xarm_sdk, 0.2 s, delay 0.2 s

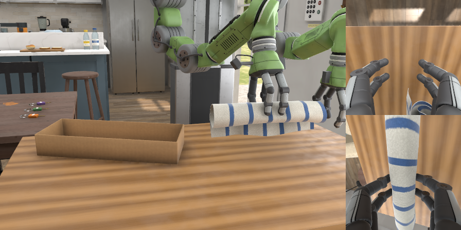R 564 -33 129, 31 0 -95, -95 2 -31, 45, tips 18 -30 146, 18 31 146, -18 30 146, -18 -30 146. L 529 190 85, 0 0 -100, 100 1 0, 64, tips 18 40 146, 18 -40 147, -18 -40 147, -18 40 146. Base. Camera 1277 -434 340, -94 20 -28, 21 98 0
right.set_servo_cartesian([564.0, -32.6, 128.7, -161.9, 0.2, -91.4])
right.set_gripper_position(304)
right.move_thumb(18.5, -30.5, 146.4)
right.move_index(18.4, 30.7, 146.1)
right.move_middle(-18.4, 30.4, 146.2)
right.move_ring(-18.4, -29.9, 146.5)
left.set_servo_cartesian([528.7, 190.0, 84.7, -180.0, 0.0, 90.5])
left.set_gripper_position(433)
left.move_thumb(18.4, 40.0, 146.4)
left.move_index(18.4, -40.1, 146.8)
left.move_middle(-18.4, -40.0, 146.5)
left.move_ring(-18.4, 40.0, 146.4)
base.move(0.0, 0.0, 0.0)

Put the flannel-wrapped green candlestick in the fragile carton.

right.set_servo_cartesian([537.8, -131.9, 131.3, -162.0, 0.1, -95.6])
right.set_gripper_position(207)
right.move_thumb(18.4, -12.1, 141.4)
right.move_index(18.4, 5.0, 138.2)
right.move_middle(-18.4, 4.5, 138.2)
right.move_ring(-18.4, -3.2, 137.5)
left.set_servo_cartesian([528.6, 189.0, 85.0, -180.0, 0.0, 90.5])
left.set_gripper_position(431)
left.move_thumb(18.4, 39.8, 146.4)
left.move_middle(-18.4, -39.6, 146.5)
left.move_ring(-18.4, 39.7, 146.3)
base.move(-0.1, 0.1, 0.0)
